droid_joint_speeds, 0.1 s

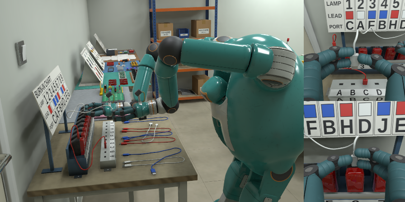R joints 91 48 -123 90 -24 -72 -125, 677 -231 152, 100 1 2, 1 -100 2, 5, tips 0 -12 129, 12 8 131, -12 11 131. L joints 115 11 -124 102 22 -94 -129, 549 -37 189, 99 0 -10, -1 -100 -7, 7, tips 0 14 130, 12 -8 131, -12 -13 132. Torso joints 480. Base. Camera 521 1140 587, -11 -95 -29, -99 12 -4

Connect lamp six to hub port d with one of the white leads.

[0.06, -0.04, -0.10, 0.01, 0.05, -0.03, 0.06, 0.93, 0.000, -0.017, 0.005, 0.000, 0.016, 0.005, 0.000, 0.020, 0.001, -0.01, 0.00, 0.00, 0.00, 0.00, 0.00, 0.01, 1.00, 0.000, 0.000, 0.000, 0.000, 0.000, 0.000, 0.000, 0.000, 0.000, 0.002, 0.000, 0.000, 0.00]
